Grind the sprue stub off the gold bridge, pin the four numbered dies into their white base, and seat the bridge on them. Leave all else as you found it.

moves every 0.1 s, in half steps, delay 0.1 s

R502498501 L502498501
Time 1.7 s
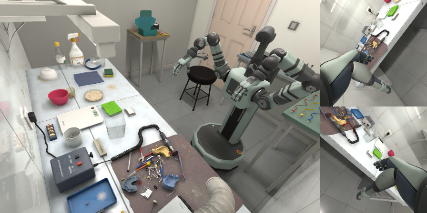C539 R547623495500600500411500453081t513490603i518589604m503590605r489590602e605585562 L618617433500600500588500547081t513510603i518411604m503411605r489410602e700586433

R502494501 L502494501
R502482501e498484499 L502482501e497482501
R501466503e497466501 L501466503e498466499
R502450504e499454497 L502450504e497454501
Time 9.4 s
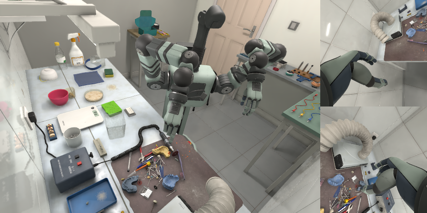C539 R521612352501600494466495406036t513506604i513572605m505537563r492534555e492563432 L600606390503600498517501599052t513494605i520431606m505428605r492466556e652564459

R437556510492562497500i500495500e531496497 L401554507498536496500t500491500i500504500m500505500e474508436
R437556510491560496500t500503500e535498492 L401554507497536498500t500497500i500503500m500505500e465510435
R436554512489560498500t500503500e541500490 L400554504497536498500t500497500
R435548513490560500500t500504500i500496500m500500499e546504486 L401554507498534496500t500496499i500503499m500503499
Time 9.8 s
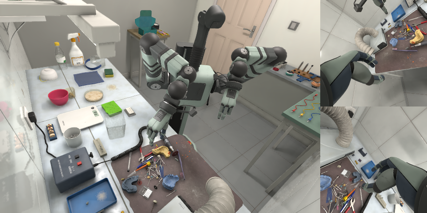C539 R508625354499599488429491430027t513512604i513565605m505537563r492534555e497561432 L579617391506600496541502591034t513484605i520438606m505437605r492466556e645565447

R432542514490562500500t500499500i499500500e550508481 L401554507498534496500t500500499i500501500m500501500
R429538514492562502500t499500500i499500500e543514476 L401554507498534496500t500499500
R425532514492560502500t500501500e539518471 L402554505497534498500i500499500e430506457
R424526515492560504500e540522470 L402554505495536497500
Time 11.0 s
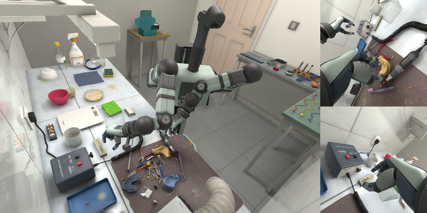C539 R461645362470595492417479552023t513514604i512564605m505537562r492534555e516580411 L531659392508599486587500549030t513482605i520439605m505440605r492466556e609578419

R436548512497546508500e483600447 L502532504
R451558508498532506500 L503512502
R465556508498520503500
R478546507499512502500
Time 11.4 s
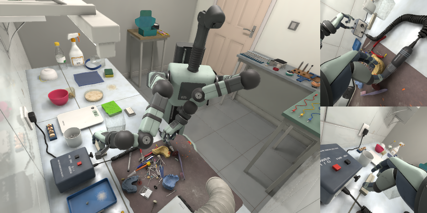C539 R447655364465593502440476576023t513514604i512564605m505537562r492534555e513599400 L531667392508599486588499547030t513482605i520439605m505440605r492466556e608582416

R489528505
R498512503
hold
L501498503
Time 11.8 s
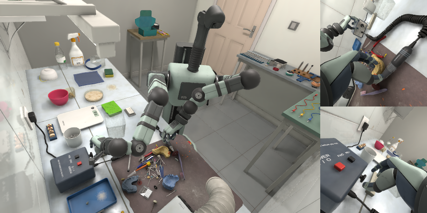C539 R443662365464593503444476580023t513514604i512564605m505537562r492534555e510605398 L531667392508599486588500547030t513482605i520439605m505440605r492466556e608582416

hold
hold
R502498504
R503496507 L503498502
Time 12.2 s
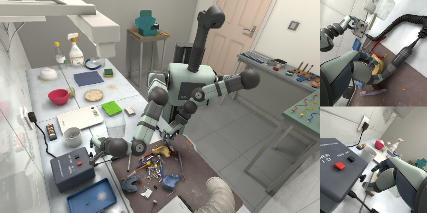C539 R443662365464593503444476579023t513514604i512564605m505537562r492534555e510605398 L531667393508599486588500547030t513482605i520439605m505440605r492466556e608582416

hold
R504496505
hold
L501498503
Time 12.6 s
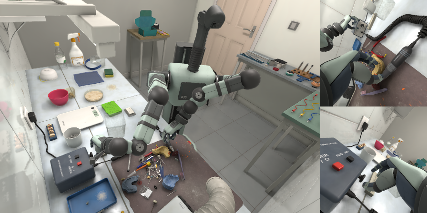C539 R444662365464593503444476579023t513514604i512564605m505537562r492534555e510604398 L531667393508599486588500547030t513482605i520439605m505440605r492466556e608582416

R501500503
R496508502504502498500
R492516502506504495500
R490524500509504494500
R487526501510504492500
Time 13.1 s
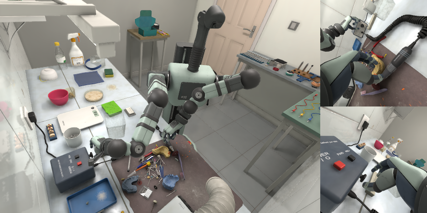C539 R443664365466594506445475580023t513514604i512564605m505537562r492534555e509608397 L531667393508599486588500547030t513482605i520439605m505440605r492466556e608582416

R489524502507504493500
R492518502506504495500
R496510502
hold
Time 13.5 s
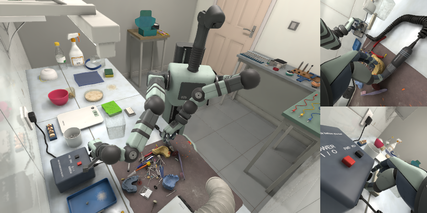C539 R440669365471595512446473580023t513514604i512564605m505537562r492534555e507617396 L531667393508599486588500547030t513482605i520439605m505440605r492466556e608582416

hold
hold
Rt500504500i500496500
Rt500505500i500495500
Ri500495500
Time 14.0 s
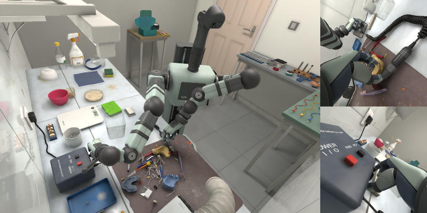C539 R440669365471595513446472580023t513515604i512564605m505537562r492534555e506618396 L531667393508599486588500547030t513482605i520439605m505440605r492466556e608582416

Rt500504500i500495500
Rt500504500i500495500
Rt500504500i500495500
Rt500504500i501500500
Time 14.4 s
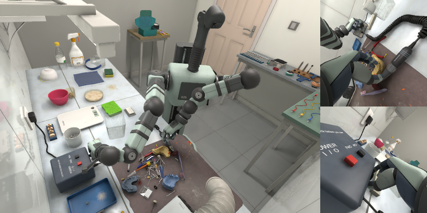C539 R440669365471595513446472580015t513520605i512558605m505537562r492534555e506618396 L531667393508599486588500547030t513482605i520439605m505440605r492466556e608582416

Rt500505499i501494499
Rt501514496i502485495m500500498r500500498
Rt502522492i504476491m500500497
Rt502522492i504476491r500500497
Rt501519494i502480493m500500497
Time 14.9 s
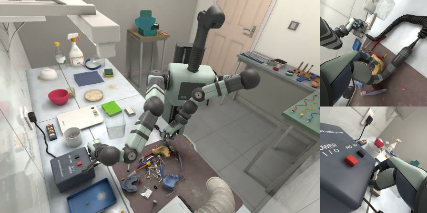C539 R440670365471595513446472580008t514524604i516553605m505537560r492534554e506618396 L531667393508599486588500547030t513482605i520439605m505440605r492466556e608582416

Rt499517494i499485494r500500498
Rt498517493i500485493m500500497r500500498
R504498508493500493500t500519492i502484493r500500498 L503498502
R500498510480500484500i503483493m500500497r500500498
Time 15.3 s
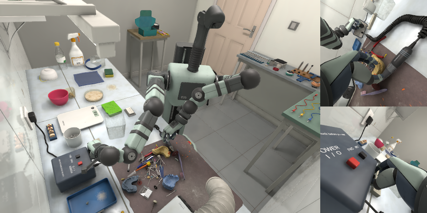C539 R440669365471595513446473580001t515529603i514549603m505537557r492534551e506618396 L531667393508599486588500547030t513482605i520439605m505440605r492466556e608582416

R498496511470500480500
R498496511469500478500t499515495i501486495m500500498r500501498
R499498512467500477500t501518493i503485494m500501498
R500498510467500477500t501520492i503484493r500501498
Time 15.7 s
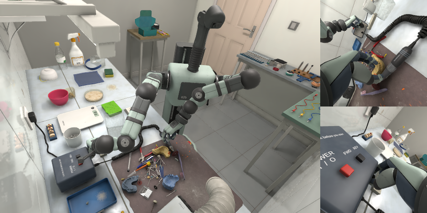C539 R439669365485599493444497583002t514528603i514548604m506537554r492534549e497602400 L531667393508599486588500547030t513482605i520439605m505440605r492466556e608582416

R499498509467500477500
R497498508467500477500t500517494i501488495r500501499
R497498508467500477500t499513495i499491496
R498500506467500477500t499515494i499488495r500501499
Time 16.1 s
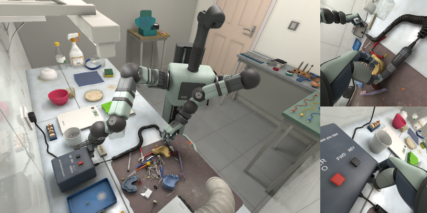C539 R440670366499596473445522581001t515529603i516548604m506538553r492535548e479587412 L531667393508599486588500547030t513482605i520439605m505440605r492466556e608582416

R498500506467500477500i500488495
R499500509467500477500t501518493i502486494
R499500509467500477500t502520492i503484493
R499500509467500477500t502517493i502487494
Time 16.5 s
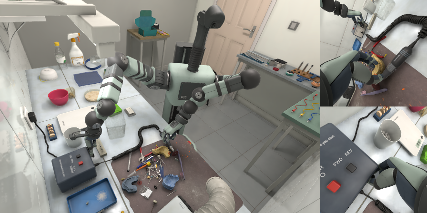C539 R439670366515584448452552571001t514529603i514548604m506538553r492536547e462583427 L531667393508599486588500547030t513482605i520439605m505440605r492466556e608582416

R500500507475500483500t502518493i503485494
hold
Rt502519492i503484493
Rt501520491i501483492
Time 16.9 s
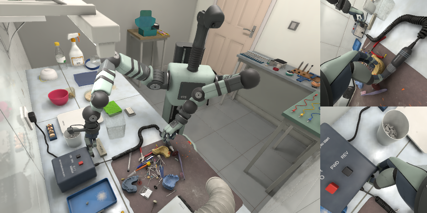C539 R440670366523574437458566563000t515530603i516547604m506538553r492536547e452586438 L531667393508599486588500547030t513482605i520439605m505440605r492466556e608582416

hold
hold
Rt500517493
Rt499507498i498493498
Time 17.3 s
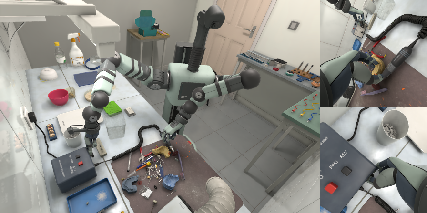C539 R440670366523575437458565563000t517530603i518547604m506538553r492536547e452586438 L531667393508599486588500547030t513482605i520439605m505440605r492466556e608582416

Rt499500500i499500500
Rt499500500i499501500
Rt500500499i501501500
Rt500500499i501501500
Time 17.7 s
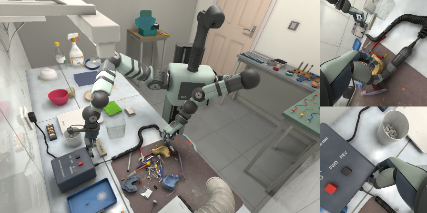C539 R439670366523575437458565563002t516528604i517548604m506538553r492536547e452586438 L531667393508599486588500547030t513482605i520439605m505440605r492466556e608582416

Rt500498500i501503500
Rt499493500i500508500m500500502r500499502
Rt497487501i499515501m500500505r500499504
Rt496484501i498518501m500498506r500498505
Rt496488501i496512501m500499506r500498505
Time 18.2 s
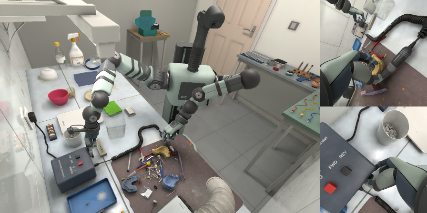C539 R440670366523575437458565563016t515520604i517559605m506537556r492535549e452586438 L531667393508599486588500547030t513482605i520439605m505440605r492466556e608582416

Rt498496500i496503500m500500505r500499505
Rt499501500i497498500
R501496503
R499494504
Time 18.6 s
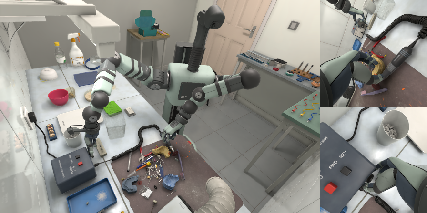C539 R440670366523575437458565563025t512513604i513565605m506537562r492533555e452586438 L531667393508599486588500547030t513482605i520439605m505440605r492466556e608582416

R500488507509500508500
R502482508523500516500
R505480503531500522500
R508484498533500523500
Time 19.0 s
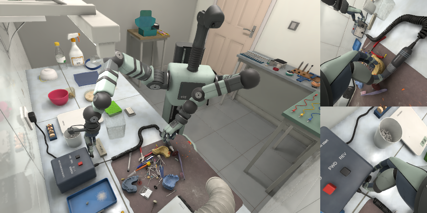C539 R439668367517582446454555569024t512514604i512564605m506537562r492534555e456583435 L531667393508599486588500547030t513482605i520439605m505440605r492466556e608582416

R509488497533500523500
R507488497533500523500
R507488497531500522500
R509488494531500522500
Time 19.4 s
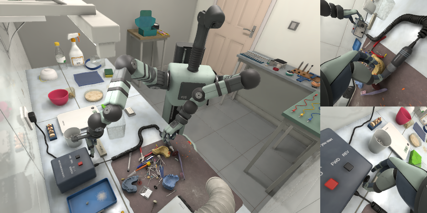C539 R439666367505593464447533578024t512514604i512564605m506537562r492534555e472582419 L531667393508599486588500547030t513482605i520439605m505440605r492466556e608582416

R509490494533500523500
R510492492533500523500
R510496492533500523500
R510500492531500522500
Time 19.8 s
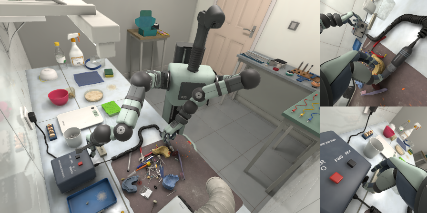C539 R440664366488599490444502583024t512514604i512564605m506537562r492534555e491592405 L531667393508599486588500547030t513482605i520439605m505440605r492466556e608582416

R511502491530500523500
R511502491530498523500
R511500495521498515500
hold
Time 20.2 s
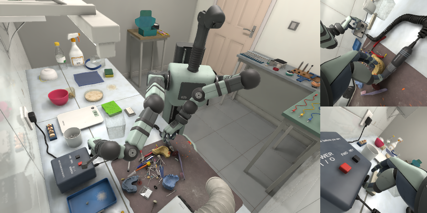C539 R442664364472595511445474580024t512514604i512564605m506537562r492534555e506614396 L531667393508599486588500547030t513482605i520439605m505440605r492466556e608582416

hold
hold
hold
hold
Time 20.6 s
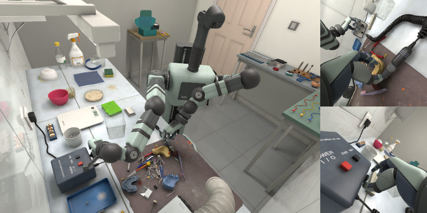C539 R442664364471595513446473579024t512514604i512564605m506537562r492534555e507617396 L531667393508599486588500547030t513482605i520439605m505440605r492466556e608582416

R498508506t500501500i500498500
R497518508i500499500
R496524509
R497522508
R498514506
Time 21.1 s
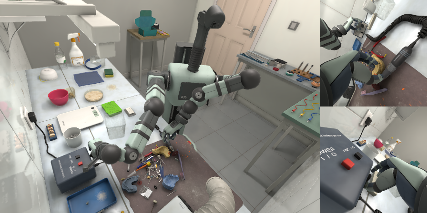C539 R441667365471595513446473579023t513515604i513563605m506537562r492534555e506618396 L531667393508599486588500547030t513482605i520439605m505440605r492466556e608582416

hold
hold
hold
Rt500503500i500496500
Rt500504500i500495500
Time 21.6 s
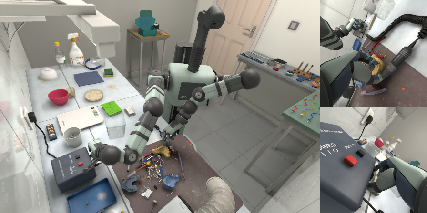C539 R441670365471595513446473579023t513515604i513563605m506537562r492534555e506619396 L531667393508599486588500547030t513482605i520439605m505440605r492466556e608582416

Rt500504500i500495500
Rt500504500i500494500
Rt500504500i500494500
Rt500504500i500499500
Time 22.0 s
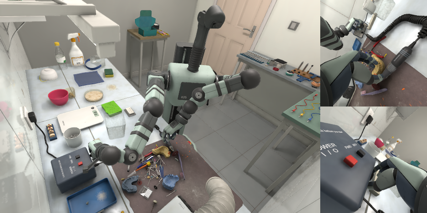C539 R441670365471595513446473579015t513519604i512558606m506537562r492534555e506619396 L531667393508599486588500547030t513482605i520439605m505440605r492466556e608582416

R502498504t500501500
Rt500506499i501491498
Rt501513497i503483495m500500497r500500498
Rt502519494i504478492
Rr500500497
Rt501519494i502479493m500500497
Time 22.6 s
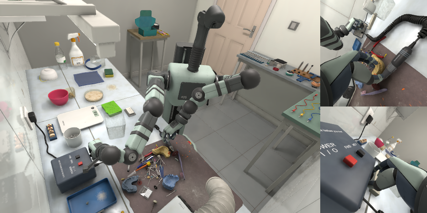C539 R441670365471595513446473579012t513522604i515555605m506537559r492534553e506619396 L531667393508599486588500547030t513482605i520439605m505440605r492466556e608582416

Rt502519494r500500498
Ri501486495m500500497r500500498
R504496508493500495500t500516495i502487495m500500497r500500498
R500494510482500488500e474440509
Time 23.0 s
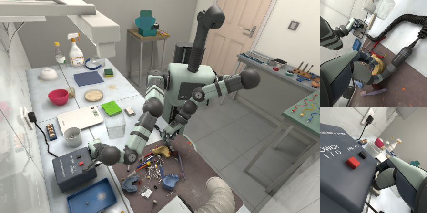C539 R440670365471595512445473579003t515526603i515547604m506537556r492534551e506619396 L531667393508599486588500547030t513482605i520439605m505440605r492466556e608582416

R495494511472500481500t499514496i501489496m500500498r500501498e452402520
R498494511467500477500t500517494i502488495m500500498e436394533
R498494511467500477500t501515495i502490496m500501498r500501498
R499494509467500477500t500513495i501492497
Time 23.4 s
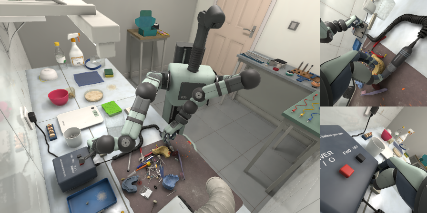C539 R440670366485599493443497582003t514526604i514547604m506537554r492535549e497601400 L531667393508599486588500547030t513482605i520439605m505440605r492466556e608582416

R498494506466500479500t501514495i502490496r500501499
R498494506466500479500t501517494i502488495r500501499
R497496508467500477500t502517494i503486494
R497496508467500477500t502518494i503484494r500501499
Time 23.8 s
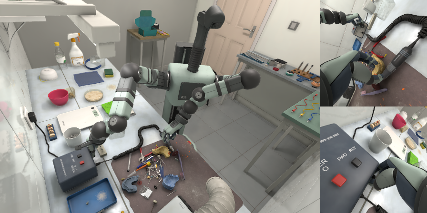C539 R440670366500595470445525580003t513528603i514548604m506538553r492536547e479587412 L531667393508599486588500547030t513482605i520439605m505440605r492466556e608582416

R495496507467500477500
R497496505467498477500
R496498502466498479500t496515494i497481491
R496498502466498479500
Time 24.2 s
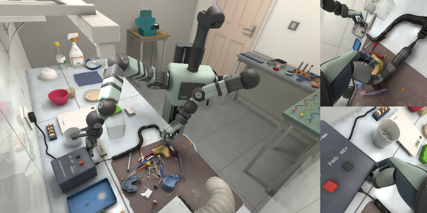C539 R440670367515585449452551571002t520528604i521548606m506538553r492536546e463583427 L531667393508599486588500547030t513482605i520439605m505440605r492466556e608582416

R499498504474498482500
Rt502516494i503483493e468518529
hold
Rt502514495i502486495
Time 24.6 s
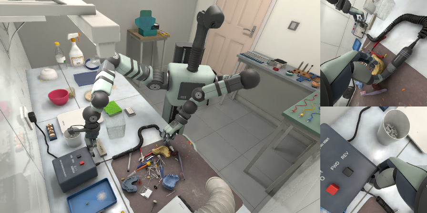C539 R440670366524575438457566562002t514529604i515548605m506538553r492536546e451587439 L531667393508599486588500547030t513482605i520439605m505440605r492466556e608582416

Rt500511496i500487495
Rt500508497i500490496
Rt501502500i501497499
Rt502500500i502500500
Rt501499500i501501500
